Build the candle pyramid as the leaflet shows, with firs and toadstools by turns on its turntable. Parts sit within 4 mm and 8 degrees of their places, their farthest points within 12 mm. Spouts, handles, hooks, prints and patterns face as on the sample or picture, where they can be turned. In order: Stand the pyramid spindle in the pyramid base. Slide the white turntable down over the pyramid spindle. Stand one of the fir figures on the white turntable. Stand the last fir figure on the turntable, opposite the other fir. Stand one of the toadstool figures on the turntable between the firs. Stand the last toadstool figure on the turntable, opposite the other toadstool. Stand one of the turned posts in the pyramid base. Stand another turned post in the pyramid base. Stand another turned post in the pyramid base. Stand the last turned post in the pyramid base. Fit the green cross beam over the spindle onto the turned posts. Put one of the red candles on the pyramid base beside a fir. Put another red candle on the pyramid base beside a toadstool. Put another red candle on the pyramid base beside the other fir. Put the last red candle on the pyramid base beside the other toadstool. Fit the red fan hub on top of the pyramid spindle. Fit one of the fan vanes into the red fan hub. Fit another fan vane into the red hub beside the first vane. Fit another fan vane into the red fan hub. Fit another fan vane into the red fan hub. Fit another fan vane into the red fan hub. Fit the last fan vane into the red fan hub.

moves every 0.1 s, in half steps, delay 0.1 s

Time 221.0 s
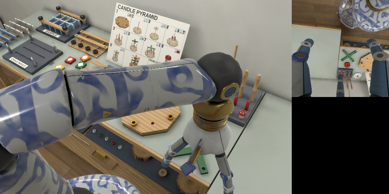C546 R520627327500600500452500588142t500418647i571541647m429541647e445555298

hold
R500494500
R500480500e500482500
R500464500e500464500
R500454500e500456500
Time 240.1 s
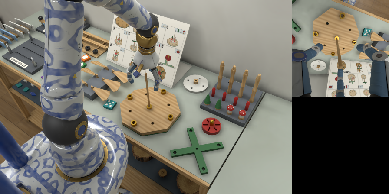C546 R486666441492599511439486578102t500440647i550529647m450529647e454549388

hold
hold
hold
R500492500
R500480500
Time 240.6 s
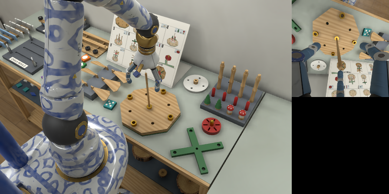C546 R486666441492599511439486578112t500436646i555532647m445532647e454549388

R500466500
R500452500
R503440501499496496500
R505432503501490489500
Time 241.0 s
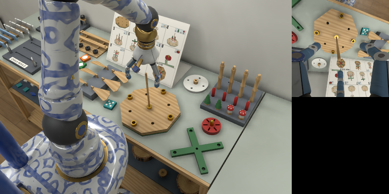C546 R486659441492599511439486578112t500436646i555532647m445532647e452547384

R511438507502488487500
R521454512500486487500
R534478521499486485500
R544500526501484483500
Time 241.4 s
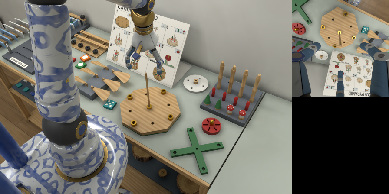C546 R489646442500599511432492573112t500436646i555532647m445532647e448544378

R552520530502482480500
R561538533501478477500
R564552536500476473500
R564560536499474471500
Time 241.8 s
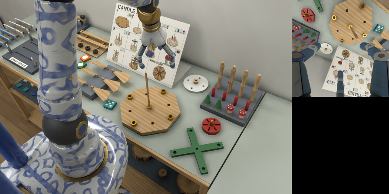C546 R501649448512598512422502562112t500436646i555532647m445532647e451547385

R564562534497474472500
R564562534497476472500e511538568
R562564535495476470500e506542572
R562564535494476468500e504548572
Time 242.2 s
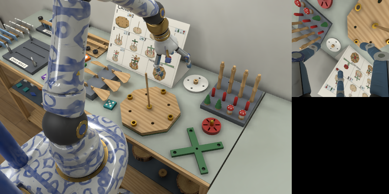C546 R516662456529595514414520546112t500436646i555532647m445532647e456554399

R564564534493476471500e501556575
R564564534493476471500e496564577
R564564534492476469500
R563564532490478470500
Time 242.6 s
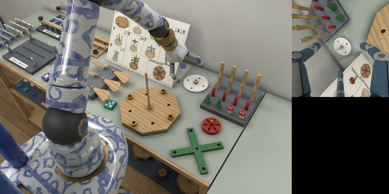C546 R530676464546587515413541528112t500436646i555532647m445532647e458566414

R556562530488480470500
R548562526489482472500
R533552519493486477500
R518540509495490485500
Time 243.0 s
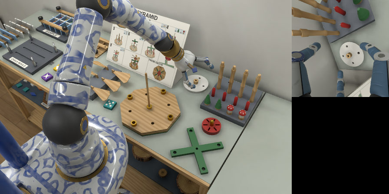C546 R543689471561578515421560511112t500436646i555532647m445532647e454585430

R507524502497494490500
R502510499
hold
hold
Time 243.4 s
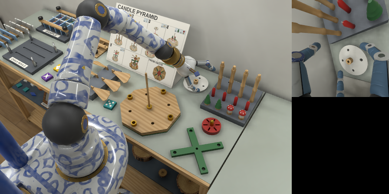C546 R545695472566573517425566505112t500436646i555532647m445532647e450594435

hold
hold
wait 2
R502508499
R503516501
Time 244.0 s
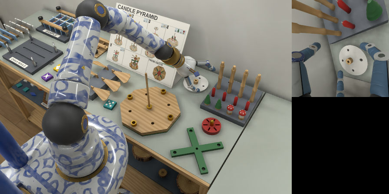C546 R545695472566573517425566505112t500436646i555532647m445532647e450594436

R503526501501500497500
R503532501
R503528501
R502520499
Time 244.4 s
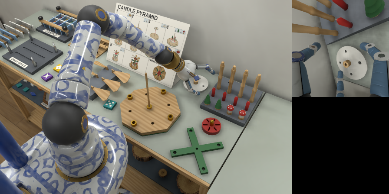C546 R546701472567573517426567506112t500436646i555532647m445532647e449600438

R500510500
hold
hold
hold
R499506498t500510501i496498500m504498500
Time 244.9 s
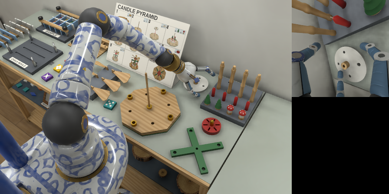C546 R546703473567572517426567506112t500436646i555532647m445532647e449602439

R499512498t500516501i492495500m508495500
R500512500i491495499m509494499
R501510502t500506500i490495500m509494500
Ri490496500m509495500
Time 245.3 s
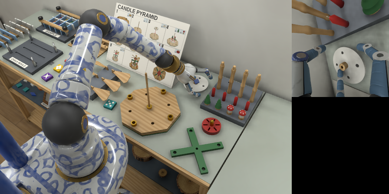C546 R546704472567573517426567505092t500450647i549526647m451528647e449604439

Rt500501499i494499500m505498500
Rt500504500i496499500m504498500
Rt500498500i494497500m505497500
Rt500501500i490494499m510494499
Rt500505499i485492497m515492497
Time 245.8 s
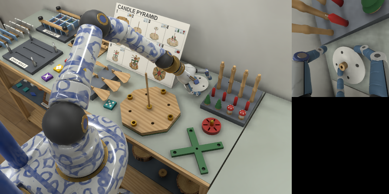C546 R546705473567572517426567506079t500453647i541523647m458524647e449605439

Rt500508499i484492497m517492497
Rt500501500i500503500m501502500
Rm501504500
R500498500i500506500
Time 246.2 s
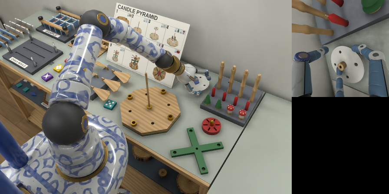C546 R546705473567572517426567506071t500458646i540518646m460519646e449605439

R500488500i498504500m502502500
R500476500i497503500m503501500
R500458500m503500500
R500442500i498499500m502499500
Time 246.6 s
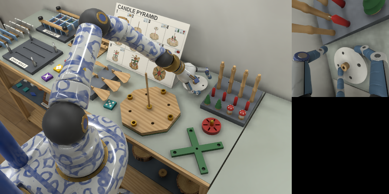C546 R546702473567572517426567506078t500455647i541525647m460525647e449602438

R496420499i500498500m500498500
R493406498i500498500
R487398498
R484396495i500499500
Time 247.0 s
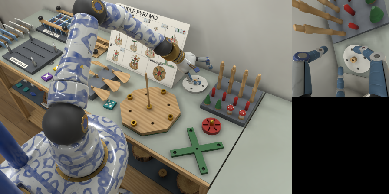C546 R545686472567572517426567506075t500455647i539524647m461523647e449588433

R476398491498502501500
R467400490
R455406485e461434445
R445414480
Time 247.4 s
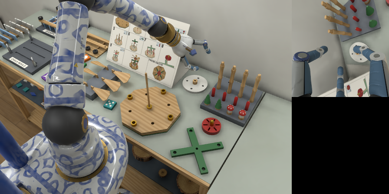C546 R540664470567573516426567506075t500455647i540523647m461523647e446570421

R431426476
R421440471
R412460468
R405474466
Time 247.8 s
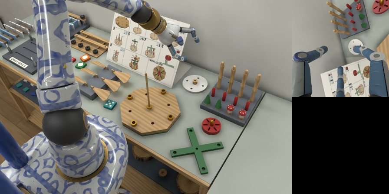C546 R528649466566573517425566506075t500455647i540523647m461523647e434558408

R402486464
R402494463
R400498463
R402498464e454484443
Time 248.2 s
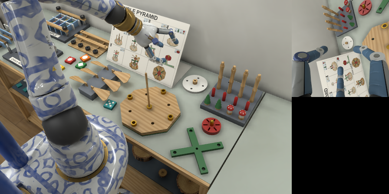C546 R504645457566573517425566506075t500455647i540523647m461523647e422551395

R412496468e466486448
R423498470e481488454
R445498478e491492465
R465498488e498496480
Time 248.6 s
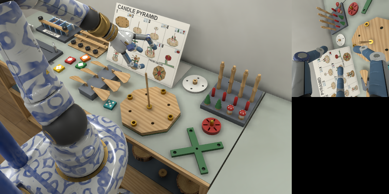C546 R485644450566573516425566506075t500455647i540523647m461523647e415548383

R484500495500502500500e499498492
R495500497
hold
hold
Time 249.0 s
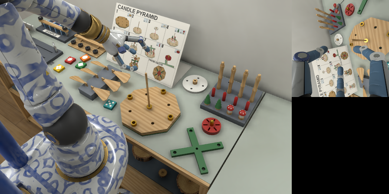C546 R480644448566573516425566507075t500455647i540523647m461523647e414547380

hold
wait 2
R512506498t500494500i505502500m495503500
R526514496t500489500i509505500m490505500
R548524493t500484500i514508500m486508500
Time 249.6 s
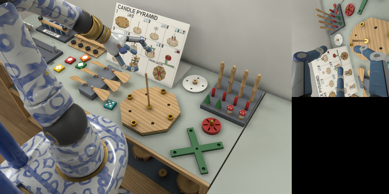C546 R481645448566573516425566507077t500453647i540523647m460523647e414547381

R566532491500498500500t500487500i512507500m488507500
R582542494500496500500
R590548500500496500500
R595550507500496500500
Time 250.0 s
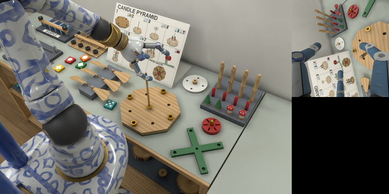C546 R497653447566573516425566505110t500437647i555531647m445532647e414551391

R595552513500496500500
R591554521501496502500
R588554530
R586554537500496500500
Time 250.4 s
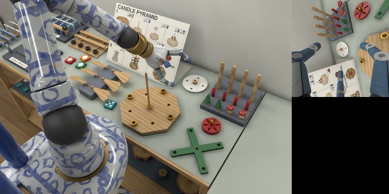C546 R515663450566573518425566504111t500436647i555532647m445532647e422561411

R582554545
R574556554503496501500
R569560557503496501500
R561566558502496499500
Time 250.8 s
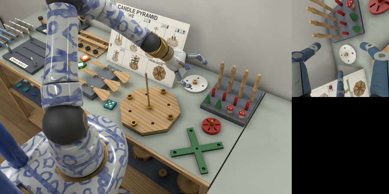C546 R535676461565574519425566502111t500436647i555532647m445532647e437573425

R550574555502496499500
R536576545502496499500
R523572531502496499500
R510554518
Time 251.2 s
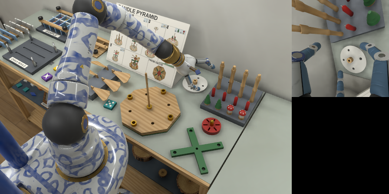C546 R545692471565574520425566500111t500436647i555532647m445532647e450589433

R505536509
R501518502
hold
hold
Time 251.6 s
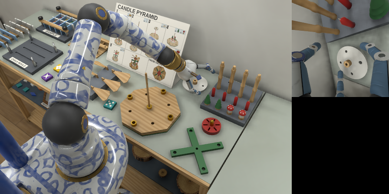C546 R546699472565573521425566500111t500436647i555532647m445532647e450598437

hold
R501500502
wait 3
R498506501
R498512501
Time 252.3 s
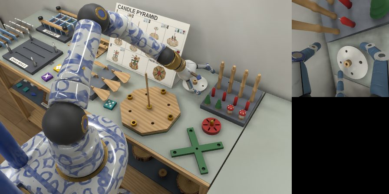C546 R546699473565573521425566500111t500436647i555532647m445532647e450598437

R500516500501500497500
R500516500
hold
hold
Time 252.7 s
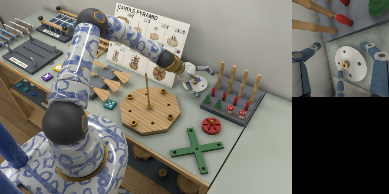C546 R546702473565572522426567500111t500436647i555532647m445532647e448603439

R499500498
hold
R500502500t500505500i498499500m502499500
R500506500t500511500i493496500m507496500
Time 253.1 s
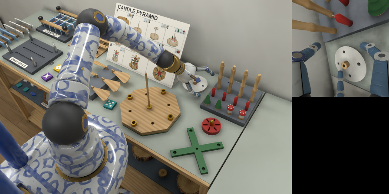C546 R546702473565572522426567500111t500437647i555532647m445532647e447603439

R500512500t500513500i490494500m510494500
R500512500t500508500i490494500m510494500
R500508500t500504500i490495500m510494500
R500504500t500502500i495498500m504498500
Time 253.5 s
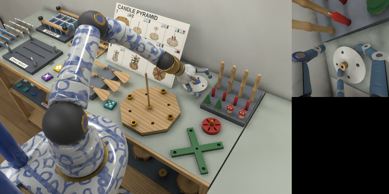C546 R545705473565572522426567500087t500449647i545525647m455526647e447605440

Rt500504500i495499500m504498500
Rt500495500i498499500
Rt500498500i493497499m507496499
Rt500503500i488494498m512493498
Rt500508499i485492497m515492497
hold
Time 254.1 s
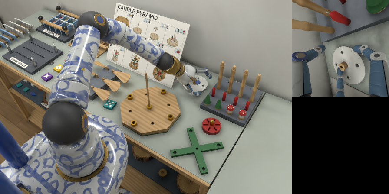C546 R545705473565572522426567500079t500449647i541522646m460522646e447606440

Rm513495498
Rt500500501i500504501m500504501
Rt500499501i500505501m500505501
R500490500i499506501
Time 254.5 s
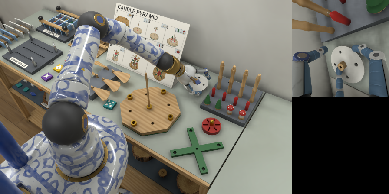C546 R545705473565572522426567500073t500455646i541518646m460520646e447606440

R500480500i497504500m502502500
R500476500
R500478500
R500486500i500498500m501499500
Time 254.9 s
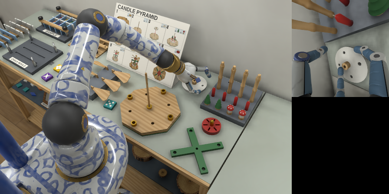C546 R546702473566572522426567500077t500455647i539525647m460525647e448603439

Rm500498500
hold
hold
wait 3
R496504499500498500500t500494500i504502500m496503500
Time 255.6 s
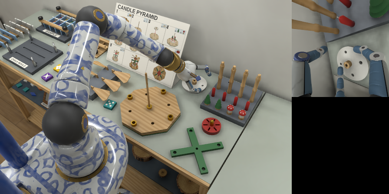C546 R546700473565572522426567500076t500455647i540523647m460523647e448601438

R493506498t500490500i508504500m492505500
R496512499t500492500
R499516498
R499518498
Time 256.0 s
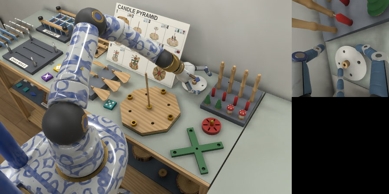C546 R545702473565572522426567499092t500446647i546527647m453527647e447602439

R500514500
R500508500
hold
R500502500i501502500
hold
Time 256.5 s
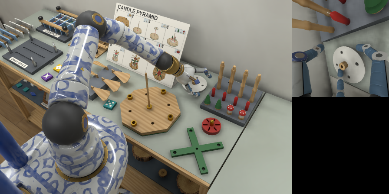C546 R544704473565572522426567499093t500446647i547525647m453528647e446605440

Rt500503500i497500500m501499500
R500506500t500508500i495499500m506496500
R500508500t500510500m509494500
R501506502t500504500i495499500m504498500
Ri498501500m501501499
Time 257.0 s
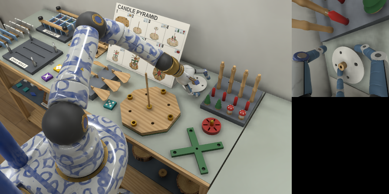C546 R544705473565572522426567499080t500454647i543523646m457523647e446606440

Rt500502499i495499500m504499499
Rt500507499i490496499m509496499
Rt500511498i485493498m514493498
Rm514494498
Rt500496501i498503500m503501500
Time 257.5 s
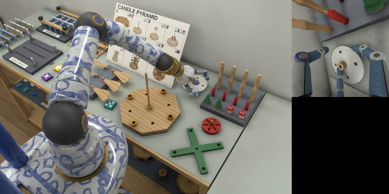C546 R544706473565572522426567500071t500460646i540520646m459521646e446607440

Rm503503500
Rm504503500
R500494500i496504500
R500488500m505501500
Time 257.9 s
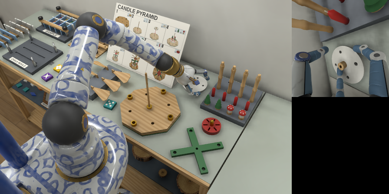C546 R544705473565572522426567500075t500457647i541521646m459522647e446607440

R500482500i495502500m505500500
R500480500i494500500m506499500
R502482499i494499500
R502484499i493498500
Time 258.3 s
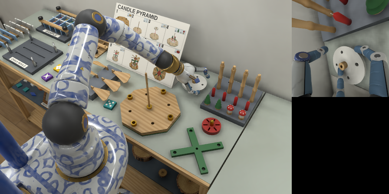C546 R544702473565572522426567499077t500456647i541525647m459524647e446604439

R499488498m507498500
Ri492497499m507497499
Ri492497499m508497499
Ri492496499m508497499
